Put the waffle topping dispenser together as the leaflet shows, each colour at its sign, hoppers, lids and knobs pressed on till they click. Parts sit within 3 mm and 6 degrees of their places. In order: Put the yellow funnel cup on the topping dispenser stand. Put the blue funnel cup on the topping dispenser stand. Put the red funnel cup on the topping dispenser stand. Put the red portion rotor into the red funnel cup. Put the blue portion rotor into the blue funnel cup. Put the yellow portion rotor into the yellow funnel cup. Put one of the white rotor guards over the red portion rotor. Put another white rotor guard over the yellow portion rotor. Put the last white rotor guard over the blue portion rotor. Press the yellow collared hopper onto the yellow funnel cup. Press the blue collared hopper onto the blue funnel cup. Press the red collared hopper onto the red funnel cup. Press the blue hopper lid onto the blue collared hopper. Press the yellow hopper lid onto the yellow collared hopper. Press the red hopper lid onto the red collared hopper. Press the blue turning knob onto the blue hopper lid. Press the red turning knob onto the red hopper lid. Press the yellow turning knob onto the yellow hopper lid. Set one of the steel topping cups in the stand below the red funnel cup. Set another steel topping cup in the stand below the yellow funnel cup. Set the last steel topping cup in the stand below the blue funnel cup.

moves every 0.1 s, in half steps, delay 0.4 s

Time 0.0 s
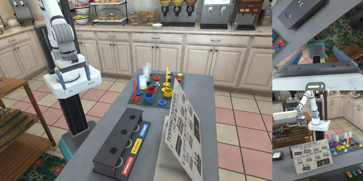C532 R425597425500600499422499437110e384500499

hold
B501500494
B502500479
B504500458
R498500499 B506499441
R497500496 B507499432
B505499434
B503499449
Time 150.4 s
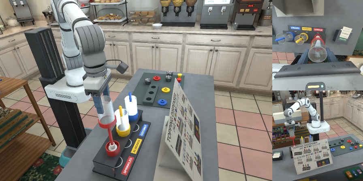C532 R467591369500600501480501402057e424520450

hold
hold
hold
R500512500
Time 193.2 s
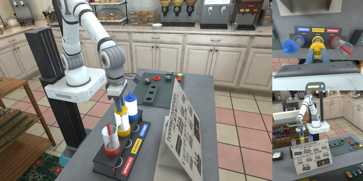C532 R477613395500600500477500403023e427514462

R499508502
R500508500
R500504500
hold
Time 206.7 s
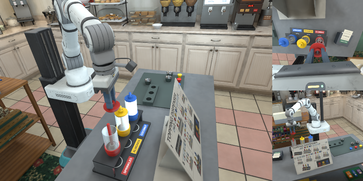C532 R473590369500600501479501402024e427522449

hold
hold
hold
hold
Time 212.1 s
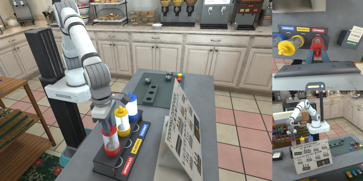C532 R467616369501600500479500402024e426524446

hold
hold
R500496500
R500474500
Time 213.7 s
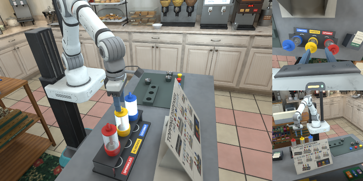C532 R480603388500600500483500401051e428515460

R557530588501496498500
R557530588501494498500
R557530588
R559532589502496501500
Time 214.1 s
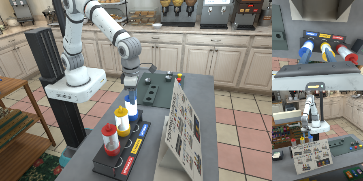C532 R493609407500600500487500401051e433514467

R559530589502494501500
R557530588500494500500
R557530588501494498500
R557532588501494498500
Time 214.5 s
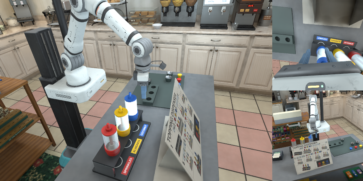C532 R505616426500600500490500401051e439514474

R560530587
R557530588500496500500
R557530588500494500500
R557532588
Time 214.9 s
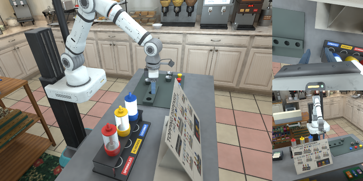C532 R516622443499600500493500400051e447516480

R559530589501496498500
R557530588501494498500
R557530588501494498500
R558532586502494501500
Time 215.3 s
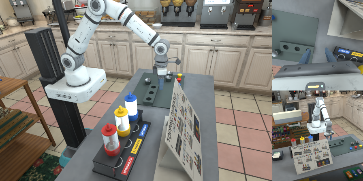C532 R530629464500600500498500400051e456521487

R560532587
R559532589500496500500
R557530588501494498500
R557530588501494498500
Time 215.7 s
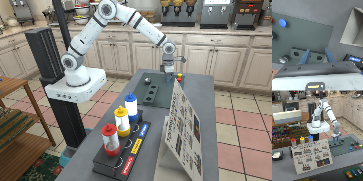C532 R543636483500600500501500400051e465528495

R558532586501494498500
R555536584
R549540574500496500500
R533544549
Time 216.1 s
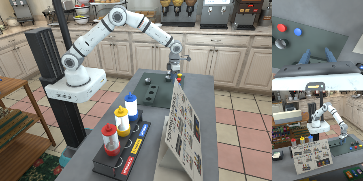C532 R556643502499600500505500400051e475538504

R515544524
R503526506501500498500
hold
R500498500
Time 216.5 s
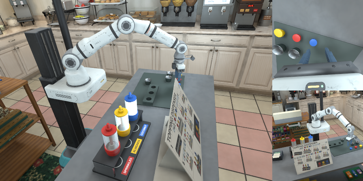C532 R567650519499600500508500400051e484553513

hold
hold
hold
hold
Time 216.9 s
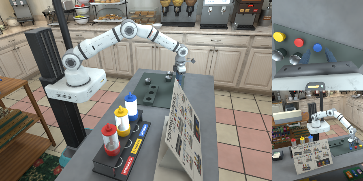C532 R569656523500600500509500400051e486558514

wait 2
R500520500
R500540500
R500548500
R499542502
R499524502
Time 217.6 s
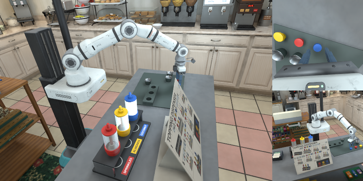C532 R569656522500600500509500400051e486558514

hold
hold
hold
hold
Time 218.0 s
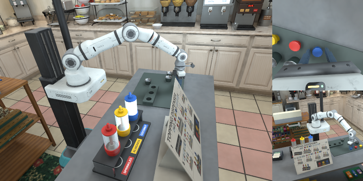C532 R569666523500600500509500400051e488563515

R500500500500500500470
hold
hold
hold
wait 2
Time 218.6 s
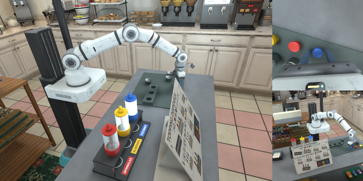C532 R570666523500600500509500400050e488564515

R498496499
R498474499
R495450493
R477436472500502500500
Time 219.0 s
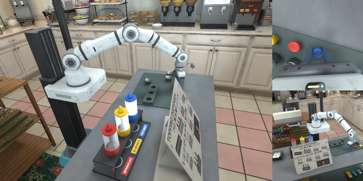C532 R570666523500600500509500400034e488564515

R459436446500504500500
R447440430500506500500
R440446425500508500500
R438448421500508500500
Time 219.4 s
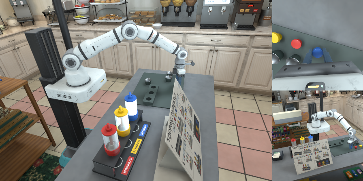C532 R569659522500600500509500400034e487560514

R438448421499506502500
R438448421499506502500
R440450422499508502500
R440450422499508502500
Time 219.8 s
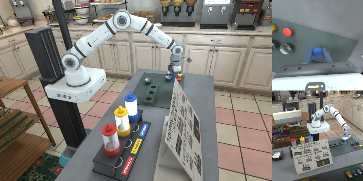C532 R557647507501600500504500400034e478543507

R440450422500506500500
R438450421500506500500
R438448421499508502500
R440448422499508502500
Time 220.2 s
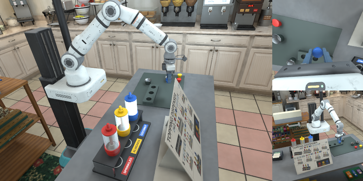C532 R544636490500600500499500400034e467529499

R440450422500506500500
R440450422500506500500
R440448422499508502500
R440450422499508502500
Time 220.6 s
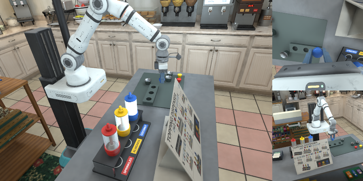C532 R531626473500600500494500400034e455519492

R440450422500506500500
R438450421500506500500
R440450422499508502500
R440450422499508502500
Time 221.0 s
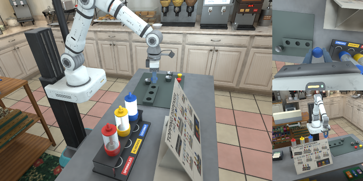C532 R518615456500600500488500401034e444512487

R440450422499506502500
R440450422500506500500
R443456424500506500500
R456488442500506500500
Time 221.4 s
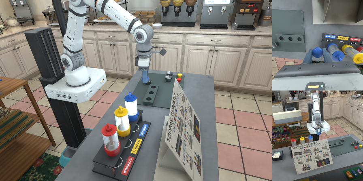C532 R504604439500600501483501401034e433508483

R472520464
R488530484497502501500
R496522495
R500510500
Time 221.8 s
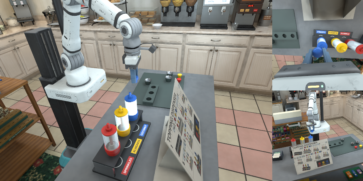C532 R492595423500600501479501402034e426506480

R500504500
hold
hold
hold
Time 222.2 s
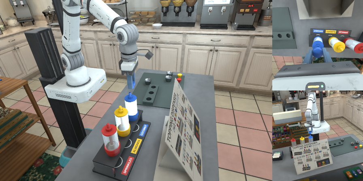C532 R489600420500600500477500403034e425507478

R492514502
R482530504
R484532505
R492526502
R499520502
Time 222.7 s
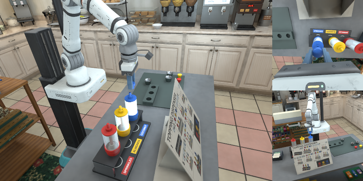C532 R489600420500600500477500403034e426507478

R500516500
R500512500
R500512500
R500514500
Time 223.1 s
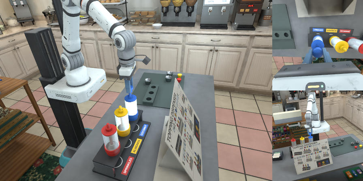C532 R487606421500600500477500403034e425507477

R500512500
R500510500
hold
hold
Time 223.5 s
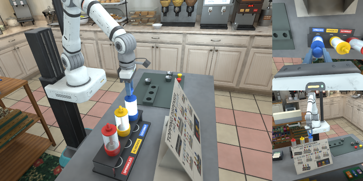C532 R487609421500600500477500403034e426507476

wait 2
R500516500
R500522500
R500528500
R500534500
R500536500
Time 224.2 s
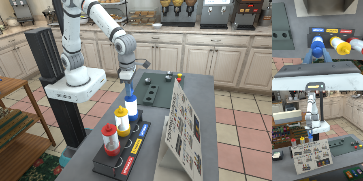C532 R487610420500600500477500403034e427508476

R500538500
hold
R500536500
R500530500
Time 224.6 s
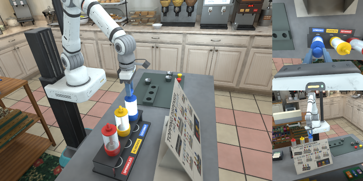C532 R487610421501600499477500403034e427508476

R500522500
R500514500
R500508500
hold
hold
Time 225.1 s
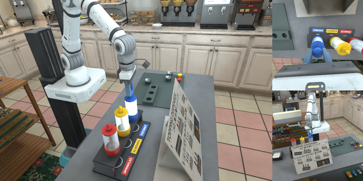C532 R487610420501600499477500403034e427508476

hold
R500506500502500501517
hold
hold
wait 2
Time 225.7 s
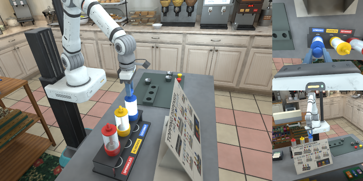C532 R487610420501600500477500403034e427508476

hold
R500488500
R500464500
R508442511500498500500
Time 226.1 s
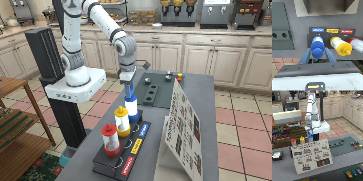C532 R487611420500600500477500403051e427508476

R521432529
R537450549500496500500
R551492570500492500500
R558526581500492500500
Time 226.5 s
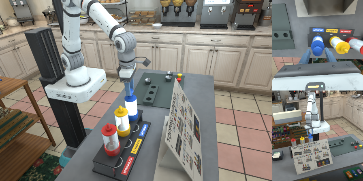C532 R487606421500600500478500403051e426507477

R562538583500492500500
R559540584502492501500
R559540584502492501500
R560538582500492500500
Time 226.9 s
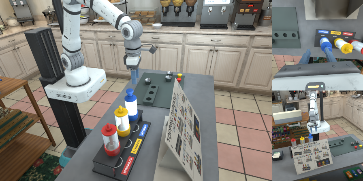C532 R495599433500600500482500402051e425505482

R560538582501492498500
R560538582501492498500
R560540582501492498500
R560538582500492500500
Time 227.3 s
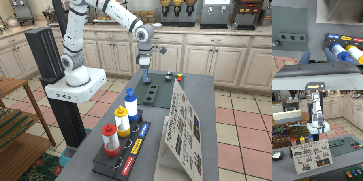C532 R509608450499600500487500401051e433507486

R560538582500492500500
R559538584501490498500
R559538584501490498500
R558538581500492500500
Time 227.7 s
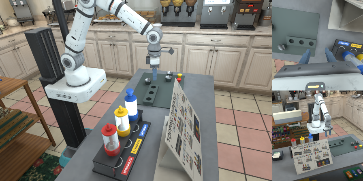C532 R522616468500600500494500400051e443511491

R560540582500492500500
R560540582501492498500
R560538582501492498500
R558538581503492499500
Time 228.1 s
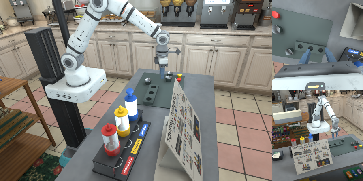C532 R535624486500600500500500400051e454518497

R560540582502492501500
R560538582500492500500
R560538582501492498500
R560538582501492498500
